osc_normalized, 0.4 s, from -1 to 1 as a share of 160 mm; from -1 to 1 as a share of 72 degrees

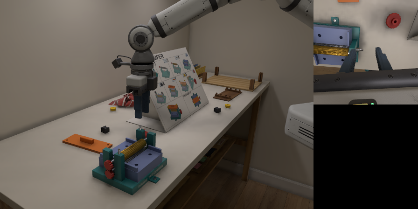R 292 644 139, -1 -1 -100, 74 -67 0, 42. Base. Camera -431 866 437, 88 -33 -34, -34 -94 2

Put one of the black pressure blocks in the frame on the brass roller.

[0.279, -0.528, -0.095, 0.007, -0.003, 0.158, 0.24, 0.000, 0.000, 0.000]
